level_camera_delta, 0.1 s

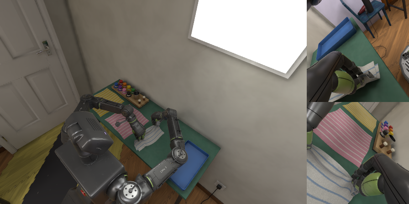R 62 1018 752, -1 100 0, -74 -1 67, 0, tips 18 46 122, 23 57 127, 4 52 125, -13 47 122, -28 49 109. L -58 1018 624, 1 100 0, -75 1 66, 0, tips 18 -45 122, 21 -60 128, 4 -53 124, -13 -48 122, -27 -49 109. Base. Camera 1076, 3 72 69, 100 -5 0

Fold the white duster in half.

R493510505500500500500t499513494i497481493m500496498r500500500l500500500 L493510506500500500500t500487494i500519493m501502498r500499500l500500500
